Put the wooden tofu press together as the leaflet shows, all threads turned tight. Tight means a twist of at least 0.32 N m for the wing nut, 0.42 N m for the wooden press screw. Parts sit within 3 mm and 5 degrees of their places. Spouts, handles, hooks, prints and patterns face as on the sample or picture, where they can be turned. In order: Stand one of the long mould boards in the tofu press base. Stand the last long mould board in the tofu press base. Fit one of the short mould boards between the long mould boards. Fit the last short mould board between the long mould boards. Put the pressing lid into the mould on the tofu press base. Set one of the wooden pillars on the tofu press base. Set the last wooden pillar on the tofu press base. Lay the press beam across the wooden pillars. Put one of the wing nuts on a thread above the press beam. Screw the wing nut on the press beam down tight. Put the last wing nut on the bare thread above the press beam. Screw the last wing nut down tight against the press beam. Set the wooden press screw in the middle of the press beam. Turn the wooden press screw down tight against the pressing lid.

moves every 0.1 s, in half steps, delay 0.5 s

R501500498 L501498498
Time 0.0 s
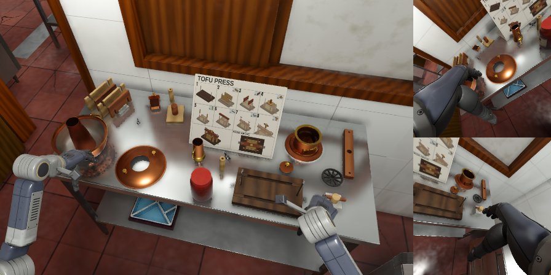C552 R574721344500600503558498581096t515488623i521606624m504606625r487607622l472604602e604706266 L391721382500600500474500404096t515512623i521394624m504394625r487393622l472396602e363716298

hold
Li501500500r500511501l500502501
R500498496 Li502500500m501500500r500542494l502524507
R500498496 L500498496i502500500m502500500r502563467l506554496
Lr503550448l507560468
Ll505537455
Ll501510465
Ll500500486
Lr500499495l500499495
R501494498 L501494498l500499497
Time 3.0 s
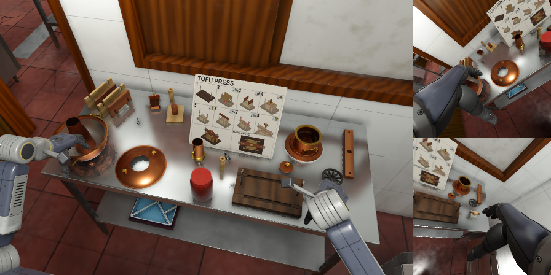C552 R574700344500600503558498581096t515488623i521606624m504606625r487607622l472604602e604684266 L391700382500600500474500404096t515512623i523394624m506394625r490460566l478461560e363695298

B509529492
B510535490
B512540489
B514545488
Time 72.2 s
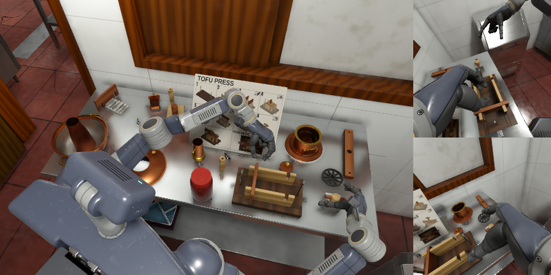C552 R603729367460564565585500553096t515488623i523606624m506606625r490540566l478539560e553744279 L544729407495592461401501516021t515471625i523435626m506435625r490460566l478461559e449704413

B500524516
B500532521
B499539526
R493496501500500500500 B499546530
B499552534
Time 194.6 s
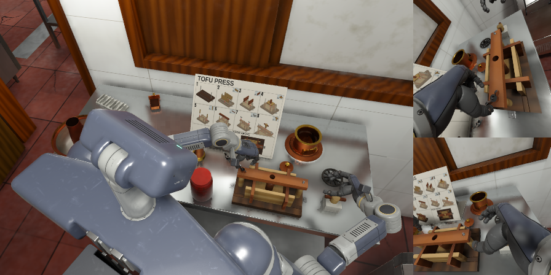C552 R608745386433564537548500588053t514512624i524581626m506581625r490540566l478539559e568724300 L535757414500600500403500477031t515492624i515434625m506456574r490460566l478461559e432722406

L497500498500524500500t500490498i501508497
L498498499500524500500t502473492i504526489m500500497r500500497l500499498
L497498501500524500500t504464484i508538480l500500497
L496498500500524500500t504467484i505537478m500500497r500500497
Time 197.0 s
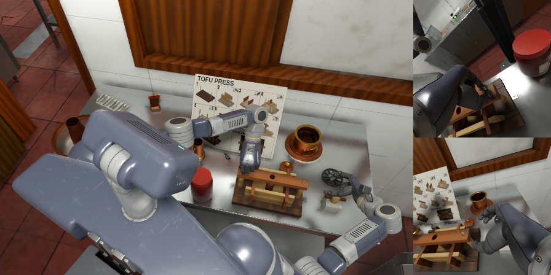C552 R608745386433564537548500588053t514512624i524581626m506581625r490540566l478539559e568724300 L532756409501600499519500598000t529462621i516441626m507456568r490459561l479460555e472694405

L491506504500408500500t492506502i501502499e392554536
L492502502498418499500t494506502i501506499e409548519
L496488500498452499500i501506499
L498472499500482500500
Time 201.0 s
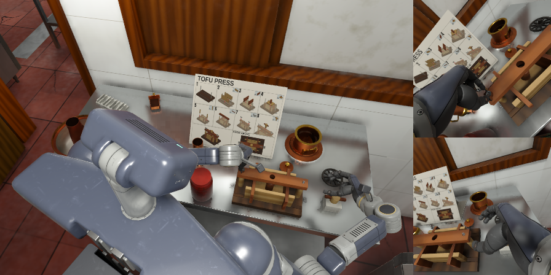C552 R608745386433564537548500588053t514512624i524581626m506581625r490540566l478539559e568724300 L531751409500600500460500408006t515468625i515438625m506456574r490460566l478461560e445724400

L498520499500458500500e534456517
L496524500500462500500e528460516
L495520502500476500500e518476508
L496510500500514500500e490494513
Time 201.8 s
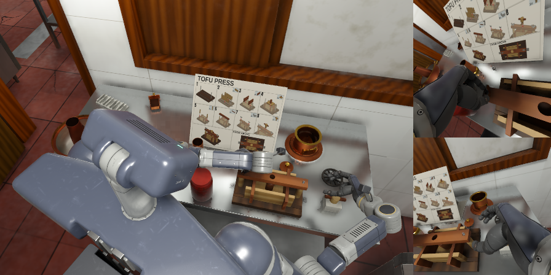C552 R608745386433564537548500588053t514512624i524581626m506581625r490540566l478539559e568724300 L531755409500600500549500413006t515468625i515438625m506456574r490460566l478461560e467713397

L498498499500564500500i500502500e448498530
L498498499501564498500
L501498498501564498500t493497500
L504498498500566500500i501504499e444492526
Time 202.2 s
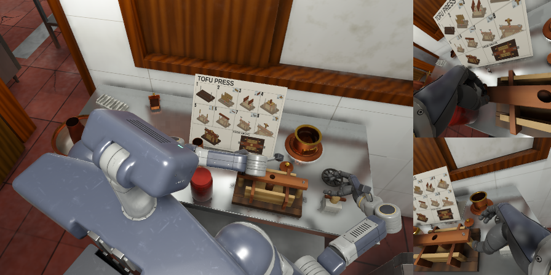C552 R608745386433564537548500588053t514512624i524581626m506581625r490540566l478539559e568724300 L531757409500600501524501403007t515468625i515438625m506456574r490460566l478461560e461714401

L505498496498560499500i501505499
L506498494499536497500t482498499i501508498
Lt480497499i501509498
Lt478497498i502510498
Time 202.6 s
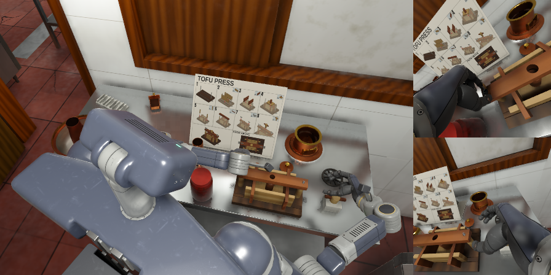C552 R608745386433564537548500588053t514512624i524581626m506581625r490540566l478539559e568724300 L530757410500600500477500403008t524470624i515436626m506456574r490460566l478461560e449714407

Lt476496498
L507500492498514499500t474496497i502511497
L507500492498534499500t472495498i502512497
L504500493498552499500t472495497i503513497e464484519
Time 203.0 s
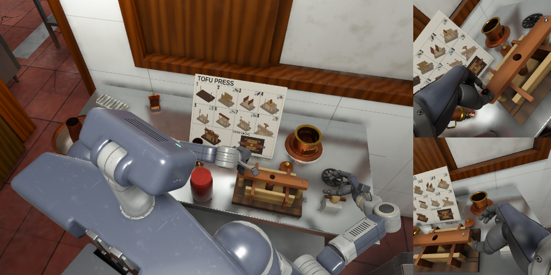C552 R608745386433564537548500588053t514512624i524581626m506581625r490540566l478539559e568724300 L529757410500600500445500417009t529469625i515434626m506456574r490460566l478461560e440713411

L502500492498558499500t474495497i502513496e459482520
L499500493499552497500t474494496i503515496e463484516
L499498493499532497500t473494496i503517496
L491496504500512500500t478494496i503519495
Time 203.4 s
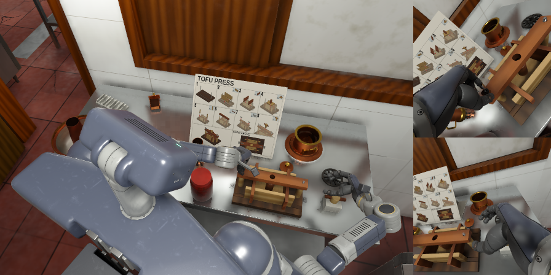C552 R608745386433564537548500588053t514512624i524581626m506581625r490540566l478539559e568724300 L530757410500600500444500417010t527470624i515434627m506456574r490460566l478461560e439713411

Li500503499
Li499495501
L488496521502494501500t486500497i498492503
L490496522502482501500t487501497i499491502
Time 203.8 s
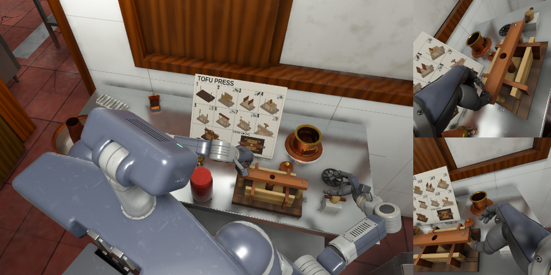C552 R608745386433564537548500588053t514512624i524581626m506581625r490540566l478539559e568724300 L532757409500600500419500441010t518469625i514432627m506456574r490460566l478461560e433711414

Lt487502498i498492502
L491496520503492502500t488503498i499493501
Lt488503499i500497501
L488496516502496501500t488504499i500501500
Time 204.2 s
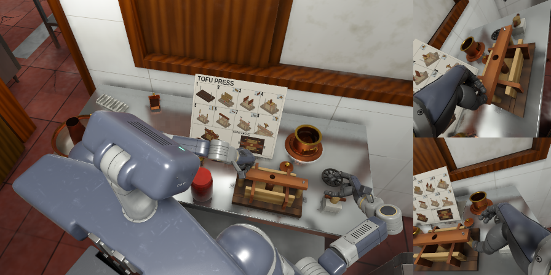C552 R608745385433564537548500588053t514512624i524581626m506581625r490540566l478539559e568724300 L532757406501600499415500447000t511464624i517447623m506456574r490460566l478461560e432710415

L488496516
Lt488504499
L496498500500500500500t488505500
hold
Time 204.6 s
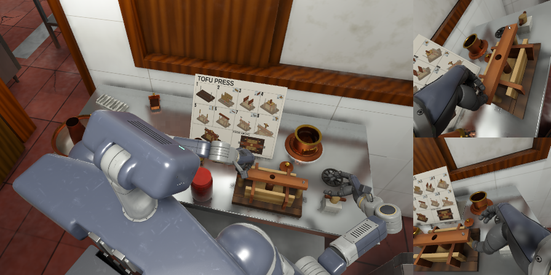C552 R609745386433564537548500588053t514512624i524581626m506581625r490540566l478539559e568724300 L532757407501600499419500441003t513465623i515438625m506456574r490460566l478461560e433711414

Lt490506500
Lt493507500
Lt494507500
L492494507502496501500t495508501
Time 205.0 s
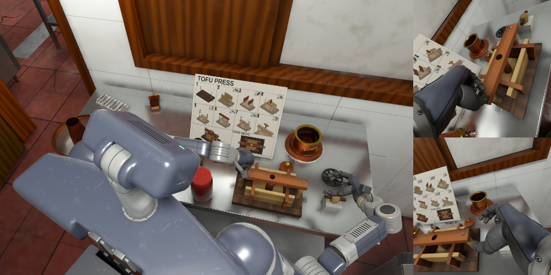C552 R608745386433564537548500588053t514512624i524581626m506581625r490540566l478539559e568724300 L532757407501600499420500440003t513465623i515439626m506456574r490460566l478461560e433711414

L492484507502492501500t496508501
L491472508502488501500t496508501
L489460512502486501500t496507501
L487462518502486501500t496505500
L488474521t497502500
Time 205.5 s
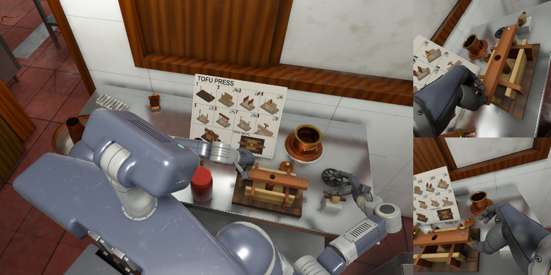C552 R608745386433564537548500588053t514512624i524581626m506581625r490540566l478539559e568724300 L532757407501600499420500441003t511466623i515439626m506456574r490460566l478461560e434711414

L492488514t505496500
L496496507500498500500t506494500
hold
hold
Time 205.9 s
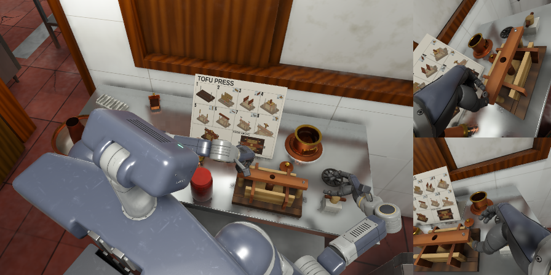C552 R608745386433564537548500588053t514512624i524581626m506581625r490540566l478539559e568724300 L531751408500600501424501435011t510473625i515439626m506456574r490460566l478461560e435710414

hold
Lt501499500
Le502492504
hold
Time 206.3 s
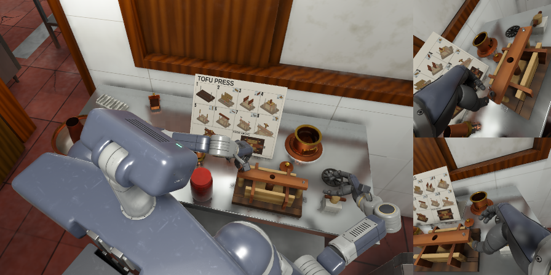C552 R608745386433564537548500588053t514512624i524581626m506581625r490540566l478539559e568724300 L530749411500600500426500433007t513470625i515439626m506456574r490460566l478461560e434709415

L497498498500498500500
L497498498500484500500
L497500498500470500500
L498506496500464500500
L500510496500464500500
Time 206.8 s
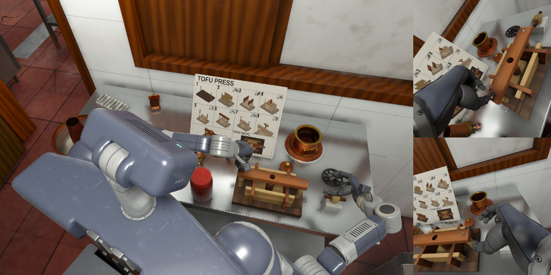C552 R608745386433564537548500588053t514512624i524581626m506581625r490540566l478539559e568724300 L530749411500600501426500433006t515468625i515439626m506456574r490460566l478461560e435708415

L500508496500464500500
L500504496500462500500e541500489
L499502497500456500500
L498502499502454501500
